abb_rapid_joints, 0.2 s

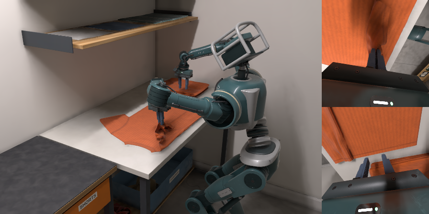R joints -44 138 38 92 -57 75 -60, 487 -299 909, -1 -1 -100, 100 0 -1, 36. L joints 122 49 -117 118 -67 82 -29, 371 199 882, -11 0 -99, -99 0 11, 3. Torso joints 255. Base. Camera -365 1486 1595, 46 -80 -39, -87 -50 1
T_ROB_R: MoveAbsJ [-44.2,137.9,37.7,92.1,-57.1,74.5,-60.1], vmax, fine, tool0;
T_ROB_R: g_MoveTo 36.4;
T_ROB_L: MoveAbsJ [122.3,49.1,-117.2,117.6,-66.6,82.3,-29.0], vmax, fine, tool0;
T_ROB_L: g_MoveTo 3.0;
Set_torso [255.1];
Set_base [0.0,0.0,0.0];

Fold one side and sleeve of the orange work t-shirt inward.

T_ROB_L: MoveAbsJ [121.8,48.1,-116.6,114.5,-65.1,83.6,-31.0], vmax, fine, tool0;
T_ROB_L: g_MoveTo 0.0;
Set_base [-0.2,0.0,0.0];
